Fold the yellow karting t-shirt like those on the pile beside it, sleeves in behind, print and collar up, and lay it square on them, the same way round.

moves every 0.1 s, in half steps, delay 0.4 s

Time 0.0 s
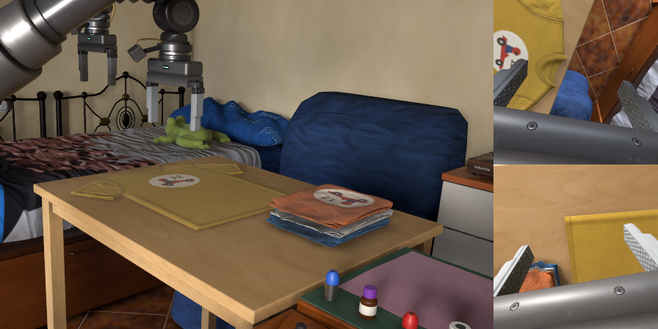C514 R462552509500600500420500561110e469472448 L397543607500600500421500561110e337471581

hold
B505500496
B517500485
B533499471
L509506504 B545498460
R511506504 B551498456
B551498457
B546498460
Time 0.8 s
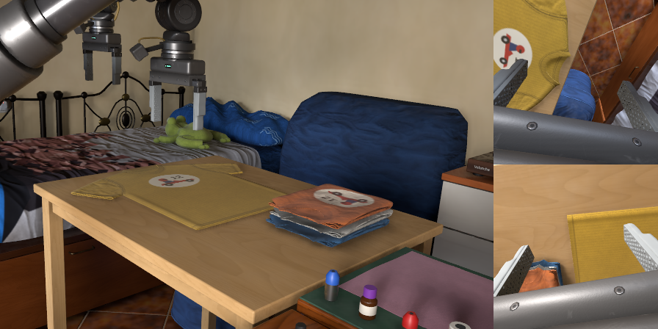C514 R467551508500600500423500564110e472472447 L406542608501600500423500564110e347471586

B533499471
B516500487
R492496500 L491494498
hold
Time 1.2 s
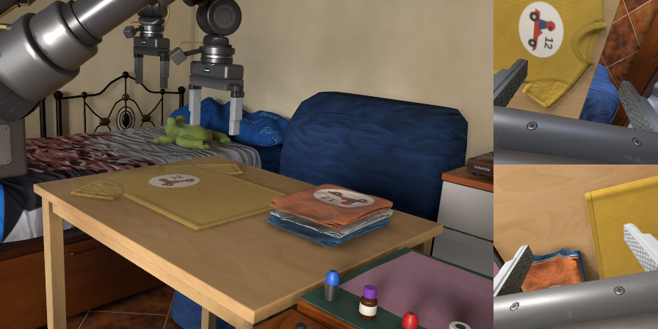C514 R487552506499600500432500574110e482472444 L439543614500600500432500574110e376471599

R494496499
hold
hold
hold
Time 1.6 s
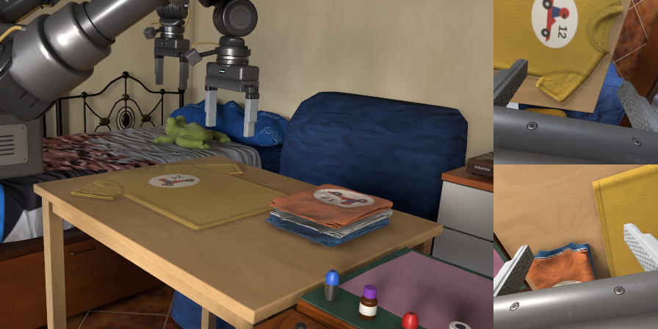C514 R489552506500600500434500575110e484472445 L444543615500600500434500575110e382471601

hold
R509490512
R526484525
R544476539
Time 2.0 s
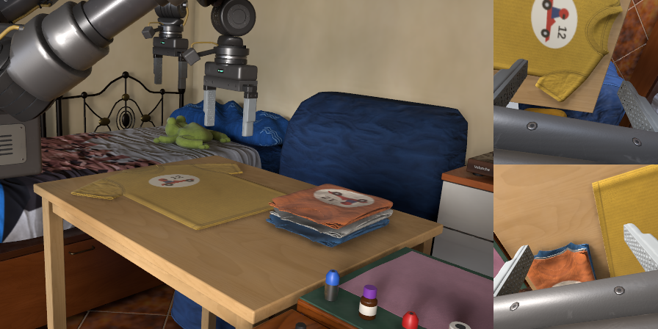C514 R490552506500600500434500575110e484472444 L445543615500600500434500575110e381471601

R550472548
R553468552
R550468550e484480565
R545472543e479476560
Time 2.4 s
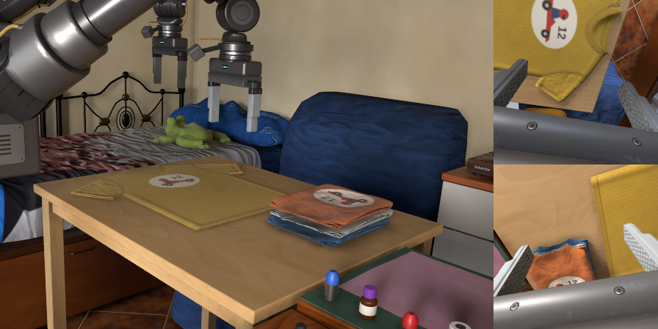C514 R494549510500600500434500575110e484471449 L444543614500600500434500575110e381471601

R535478535e477476550
R521488520e484486528
R508494506
hold
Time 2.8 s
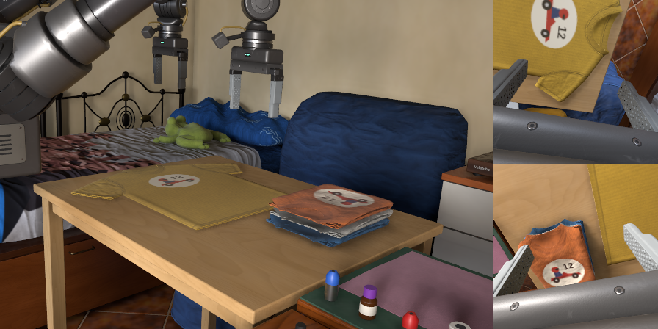C514 R505543520499600500434500575110e481467462 L444543615500600500434500575110e381471601

hold
hold
R494506501500494500500 L491506498500506500500
R488510503500488500496 L485512495500510500496
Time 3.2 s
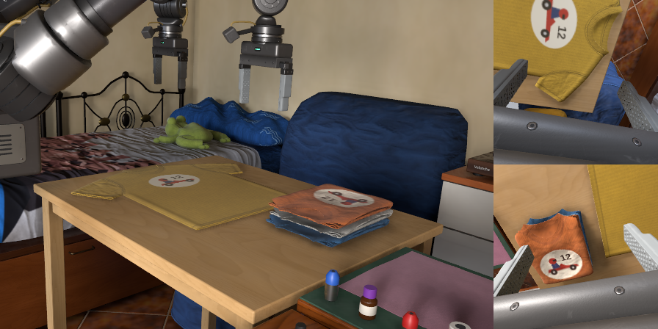C514 R507541522500600500434500575110e479465466 L444543615500600500434500575110e381471601

R484514504500484500500 L478516493500516500500
R482516504500482500494 L475518489500518500497
R481520504500480500500 L473522488500520500500
R479522505500478500497 L471524490500522500497
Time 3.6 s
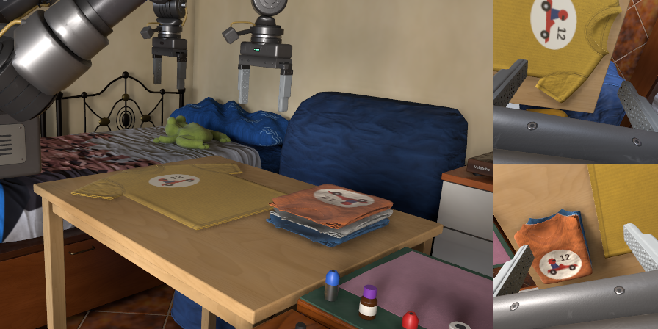C514 R506542522500600500431500573110e479466465 L443544614500600500437500577107e380471603

R477526505500474500500 L469528489500524500500
R476528503500472500496 L468530487498526500496
R477530505500470500500 L466532487498528500500
R477532505500468500496 L466534487500530500496
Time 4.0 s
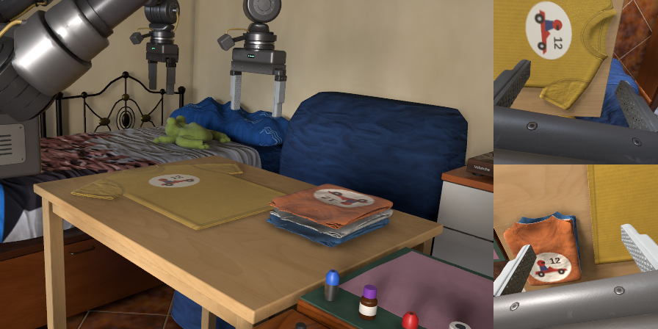C514 R503546523500600500422500562101e480467465 L438548612500600500448500585101e374471608

R477536505500468500500 L466538487500532500500
R476538503500466500496e519526502 L466542487500532500496e478506521
R476542503500464500500 L466544487500534500500
R477544505500464500496 L468544487500534500496
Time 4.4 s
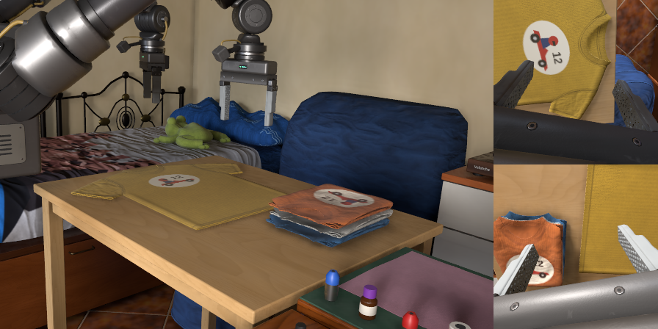C514 R498552524500600500410500544093e482469465 L431555609500600500466500594093e369472614

R479546505500464502500 L471546488498534500500
R479550505500462502496 L471548490498534500496
R482550504500462500500e519530510 L473548492500536500500
R482552504500462500496e521538512 L473550490500536500496
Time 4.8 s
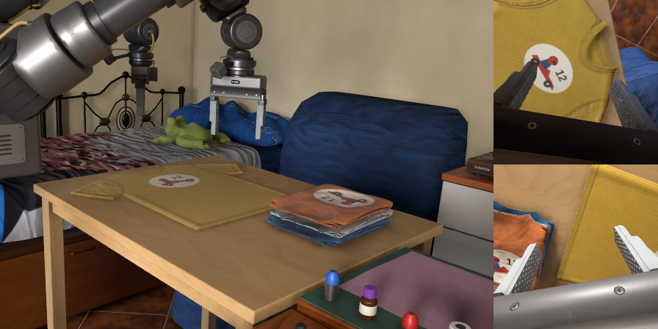C514 R493561525500600500402500521085e485473466 L424564607500600500489500599085e365474619

R484554504500462500500 L477552491500536500500
R486554503500464500496 L480552492500534500496
R488554503500464500500e519538512 L482550494500534500500
R488554503500466500496e523546509 L485548495500534500497
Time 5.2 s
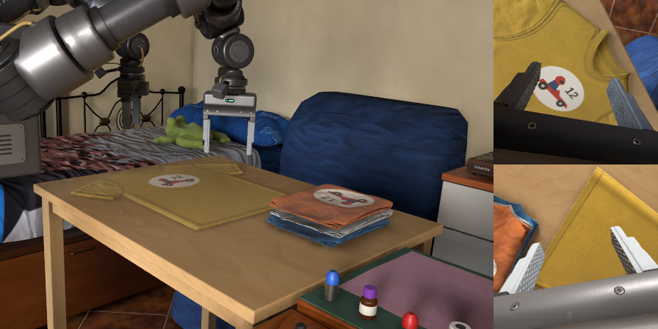C514 R489571526500600500400500494077e489479468 L419574605500600500514500599077e364478623

R490554500500466500500 L487550495500532500500
R492550502500468500497 L491548496500530500496
R494548501500470500500 L491546496500528500500
R496546501500472500500 L493542497500528500500e509538514
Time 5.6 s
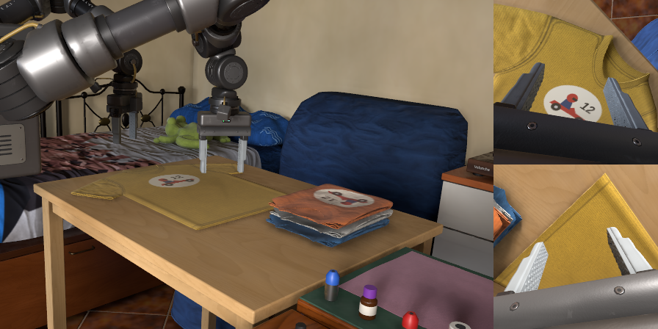C514 R486582527500600500405500469069e492487471 L415584604500600500537500593070e366483625

R496546501502472500500 L495540497500526500500e509540514
R498542500502476500495 L498538498500524500496e509532510
R498538498500478500500 L498534498500520500500
R498534498500480500500e508530506 L498530498500518500500
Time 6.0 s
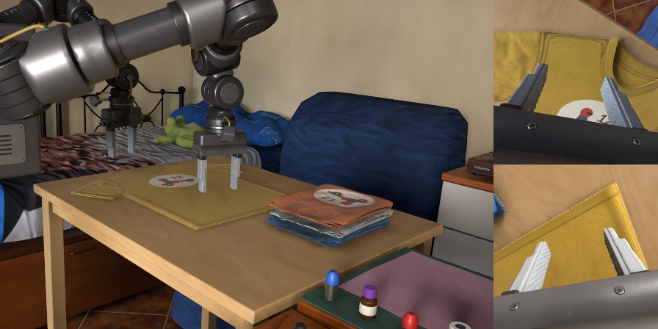C514 R485592527500600499414500449066e495494474 L413594603500600500556500583066e368490628

R498530500500482500500 L498526500500516500500
R500526500500486500500 L498522500500514500500
R500516500 L500514500
L500506500500504500497
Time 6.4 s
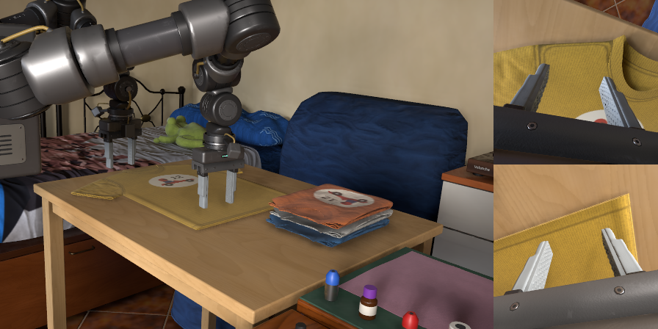C514 R485600527500600500423500436061e496499476 L413601602500600500568500574062e370496629

L500500500500500500497
hold
hold
hold
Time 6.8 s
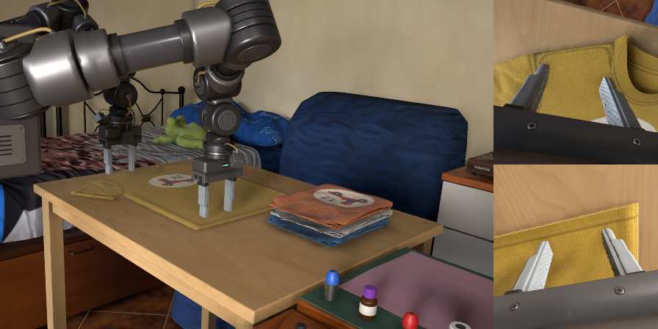C514 R485604527500600500427500431061e497502476 L413604603500600500572500569062e371498629

hold
R500504500 L500504500
R500514500 L500512500
R500518500 L500518500
R500514500 L500514500
R500508500 L500508500
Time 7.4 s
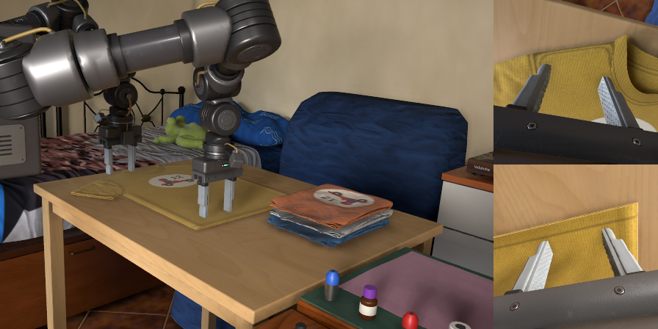C514 R485604527500600500427500431061e497502476 L413604603500600500572500569059e371498629

R500504500 L498504498
R500504500500500500497 L498504498
R500506500 L500506500
R500508500 L500508500
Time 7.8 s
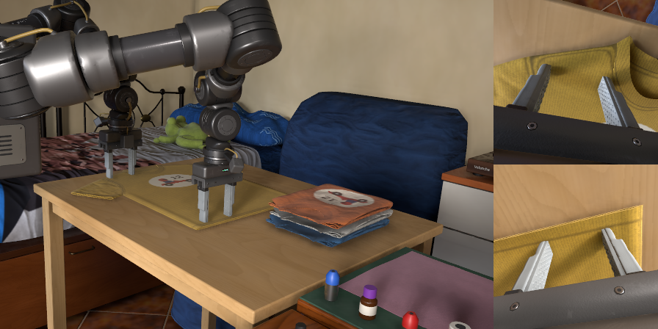C514 R485607527500600500427500431061e497504477 L413607603500600500572501569059e372500630

R500506500500500500496
L500506500
hold
hold
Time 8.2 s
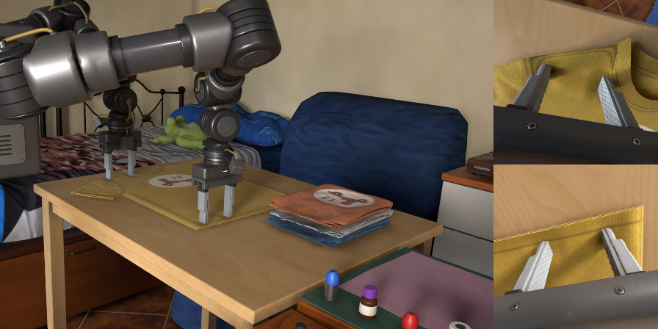C514 R485607527500600500427500431058e497505477 L413607602500600500572500569059e372501630

hold
hold
R500506500500500500503
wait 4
R500506500500500500492 L500506500500500500493
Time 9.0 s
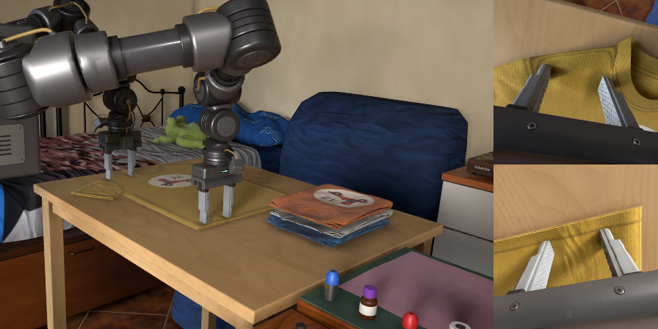C514 R485607527500600500427500431060e497505477 L413607602500600500572500569059e372501630

hold
L500504500
hold
R500506500500500500495 L500506502500500500496
hold
